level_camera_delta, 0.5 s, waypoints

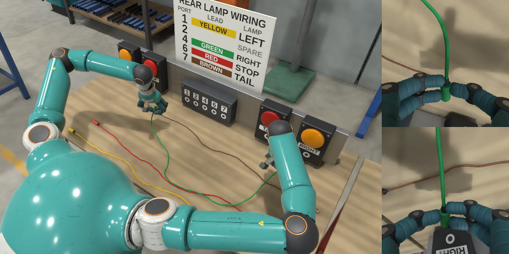R 312 848 670, 26 95 19, -58 -1 81, 7, tips 0 -14 129, 12 8 130, -12 11 131. L -154 854 979, 8 96 26, -98 3 20, 7, tips 0 14 130, 12 -9 130, -12 -12 131. Base. Camera 930, 0 69 72, 100 0 0

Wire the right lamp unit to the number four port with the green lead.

R558511506500465498493t500512492i500492495m500488493 L620503470500542497493t500486491i500509495m500512494 B500500500
